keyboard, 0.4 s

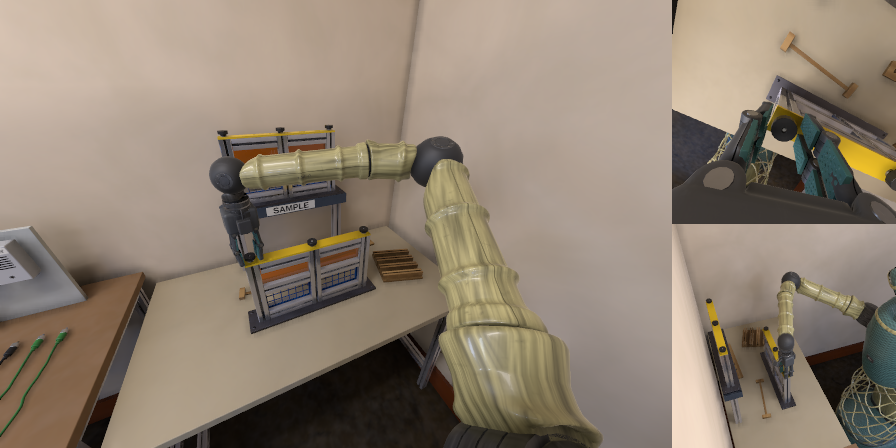R -250 396 515, 0 100 0, 83 0 56, 40. Base. Head -31 30. Camera 679, 0 50 87, 100 0 0

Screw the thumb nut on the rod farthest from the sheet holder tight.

> d1 q36 x1
